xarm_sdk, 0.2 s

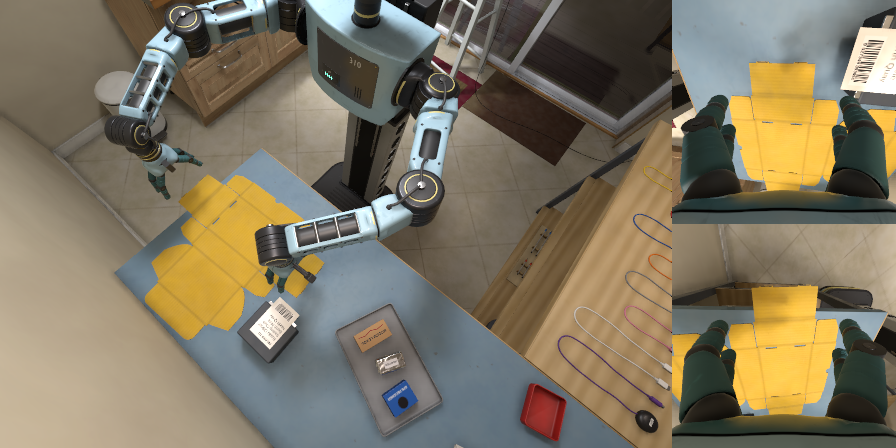R 583 -231 150, -11 -1 -99, -99 -6 11, 112, tips 19 -66 131, 19 66 131, -19 66 131, -19 -66 131. L 556 205 149, -11 -1 -99, 99 6 -11, 112, tips 19 66 131, 19 -66 131, -19 -66 131, -19 66 131. Base. Camera 656 412 963, -31 -23 -93, -66 75 3
right.set_servo_cartesian([583.2, -230.7, 149.6, 173.8, 0.1, -86.3])
right.set_gripper_position(850)
right.move_thumb(18.6, -66.1, 131.1)
right.move_index(18.6, 65.9, 131.1)
right.move_middle(-18.6, 65.9, 131.1)
right.move_ring(-18.6, -66.1, 131.0)
left.set_servo_cartesian([555.6, 205.2, 149.1, -173.9, -0.1, 93.4])
left.set_gripper_position(850)
left.move_thumb(18.6, 66.1, 131.1)
left.move_index(18.6, -66.1, 131.0)
left.move_middle(-18.6, -66.1, 131.0)
left.move_ring(-18.6, 66.1, 131.1)
base.move(0.0, 0.0, 0.0)

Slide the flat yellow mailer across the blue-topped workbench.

right.set_servo_cartesian([584.4, -231.5, 85.7, 173.9, 0.1, -86.3])
right.move_thumb(18.6, -65.8, 131.2)
right.move_index(18.6, 65.7, 131.2)
right.move_middle(-18.6, 65.7, 131.2)
right.move_ring(-18.6, -65.7, 131.2)
left.set_servo_cartesian([556.5, 204.3, 86.3, -173.9, -0.1, 93.9])
left.move_ring(-18.6, 66.1, 131.0)
